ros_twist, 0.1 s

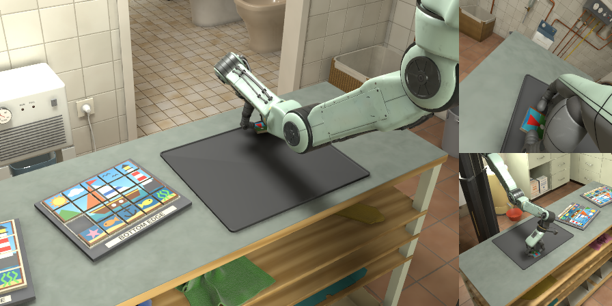R 604 -412 16, 4 -3 -100, -61 -80 0, 25, tips 22 26 129, 22 86 131, 8 52 87, -14 49 77. Base. Camera -22 860 891, 41 -71 -57, -85 -52 4

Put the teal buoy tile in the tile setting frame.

twist: {linear: {x: 0.010, y: 0.043, z: 0.080}, angular: {x: 0.00, y: 0.00, z: 0.39}}
gripper: {position: 0.010}
thumb: {thumb_x: 0.001, thumb_y: 0.012, thumb_z: 0.005}
index: {index_x: 0.000, index_y: 0.000, index_z: 0.000}
middle: {middle_x: 0.000, middle_y: 0.006, middle_z: -0.025}
ring: {ring_x: 0.000, ring_y: 0.001, ring_z: -0.020}
cmd_vel: {linear: {x: 0.000, y: 0.000}, angular: {z: 0.00}}
